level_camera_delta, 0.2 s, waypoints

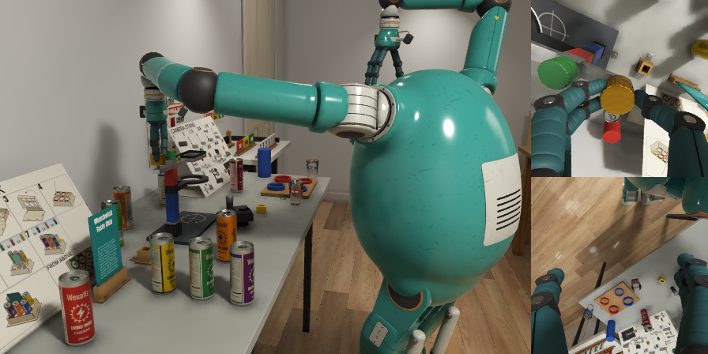R 368 61 1415, 0 100 0, -77 0 -64, 126, tips 0 -75 146, 12 74 147, -12 74 147. L -292 253 1206, -1 100 -2, 7 -2 -100, 29, tips 0 23 145, 12 -23 146, -12 -24 146. Base. Camera 523, 0 25 97, 100 0 0

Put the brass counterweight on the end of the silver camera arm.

R500500500 L501507499500500500485t500463480i500531486m500533485 B500500500
